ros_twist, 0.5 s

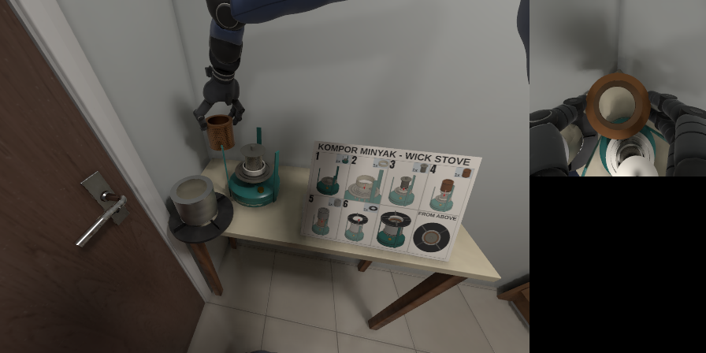R 746 258 256, 32 33 -89, 70 -71 -1, 91, tips 0 -58 177, 15 55 178, -15 57 178. Base. Head 8 40. Camera 141 10 536, 75 10 -65, 13 -99 0

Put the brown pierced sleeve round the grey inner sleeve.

twist: {linear: {x: -0.082, y: -0.159, z: 0.141}, angular: {x: 0.00, y: 0.00, z: -0.19}}
gripper: {position: 0.076}
thumb: {thumb_x: 0.000, thumb_y: 0.000, thumb_z: 0.000}
index: {index_x: 0.000, index_y: 0.000, index_z: 0.000}
middle: {middle_x: 0.000, middle_y: 0.000, middle_z: 0.000}
cmd_vel: {linear: {x: 0.000, y: 0.000}, angular: {z: 0.000}}
head: {pan: 0.00, tilt: 0.00}
